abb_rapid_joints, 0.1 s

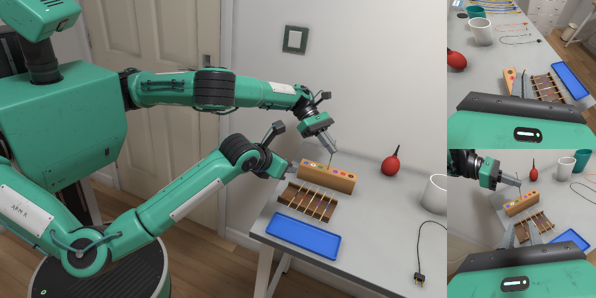R joints 69 -10 -55 71 -118 58 -9, 643 309 961, 23 82 -52, 96 -27 1, 30. L joints 108 -7 111 94 132 88 -111, 702 509 937, 82 -26 -51, -30 -95 0, 2. Torso joints 488. Camera 896 -322 1441, -50 67 -55, 79 61 2
T_ROB_R: MoveAbsJ [68.9,-10.1,-54.8,71.4,-117.8,58.4,-9.1], vmax, fine, tool0;
T_ROB_R: g_MoveTo 29.7;
T_ROB_L: MoveAbsJ [107.6,-7.2,111.1,94.4,131.8,87.6,-110.8], vmax, fine, tool0;
T_ROB_L: g_MoveTo 1.7;
Set_torso [487.9];

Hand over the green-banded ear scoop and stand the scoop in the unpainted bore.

T_ROB_L: MoveAbsJ [107.1,-7.2,111.4,94.5,132.3,87.5,-111.3], vmax, fine, tool0;
T_ROB_L: g_MoveTo 0.0;
